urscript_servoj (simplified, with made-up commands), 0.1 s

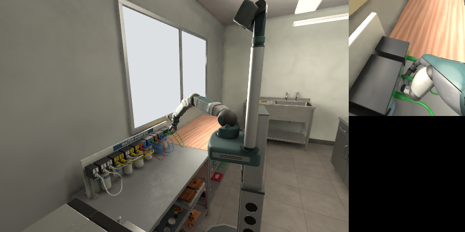R joints 40 71 57 27 81, 652 -443 171, 57 30 -76, -22 -84 -50, 1, tips 16 36 106, 19 59 108, 6 45 63. Torso joints 794. Base. Camera -6 1002 768, 37 -90 -25, -93 -37 -4
servoj([0.6903, 1.2407, 1.0015, 0.4729, 1.4163])
rq_move(253)
set_thumb([0.016, 0.036, 0.106])
set_index([0.019, 0.059, 0.108])
set_middle([0.006, 0.045, 0.063])
set_torso([0.794])
set_base([0.000, 0.000, 0.0000])

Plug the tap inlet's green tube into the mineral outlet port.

servoj([0.6907, 1.2465, 0.9912, 0.4793, 1.4112])
rq_move(254)
set_thumb([0.017, 0.043, 0.103])
set_index([0.020, 0.051, 0.105])
set_middle([0.007, 0.045, 0.063])
set_base([0.000, 0.000, -0.0001])
